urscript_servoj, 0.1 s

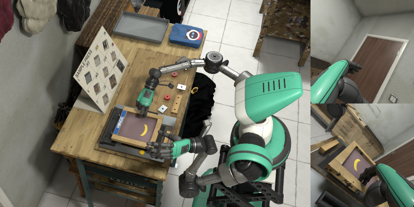R joints 98 35 -87 73 125 -58 -65, 604 -44 94, 17 18 -97, -1 98 18, 20, tips 16 31 124, 24 65 125, 6 65 126, -10 43 56, -22 42 51. L joints 57 14 8 144 -11 -93 67, 451 326 457, 99 -12 -9, -15 -89 -44, 96, tips 15 12 123, 21 -106 124, 4 -106 125, -13 -107 122, -28 -104 102. Torso joints 221. Base. Camera 284 1076 1640, 14 -61 -78, -96 -27 4
servoj([1.7082, 0.6043, -1.5204, 1.2735, 2.1791, -1.0065, -1.1398]) # right
rq_move(203) # right
set_thumb([0.016, 0.031, 0.124]) # right
set_index([0.024, 0.065, 0.125]) # right
set_middle([0.006, 0.065, 0.126]) # right
set_ring([-0.010, 0.043, 0.056]) # right
set_little([-0.022, 0.042, 0.051]) # right
servoj([0.9907, 0.2446, 0.1360, 2.5160, -0.1939, -1.6236, 1.1629]) # left
rq_move(0) # left
set_thumb([0.015, 0.012, 0.123]) # left
set_index([0.021, -0.106, 0.124]) # left
set_middle([0.004, -0.106, 0.125]) # left
set_ring([-0.013, -0.107, 0.122]) # left
set_little([-0.028, -0.104, 0.102]) # left
set_torso([0.221])
set_base([0.000, 0.000, 0.0000])

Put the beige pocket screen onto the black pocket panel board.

servoj([1.6521, 0.6237, -1.4978, 1.2899, 2.1913, -0.9789, -1.1894]) # right
rq_move(243) # right
set_thumb([0.019, 0.053, 0.116]) # right
set_index([0.022, 0.053, 0.121]) # right
set_middle([0.006, 0.050, 0.119]) # right
set_little([-0.021, 0.041, 0.051]) # right
servoj([0.9905, 0.2448, 0.1384, 2.5173, -0.1926, -1.6241, 1.1622]) # left
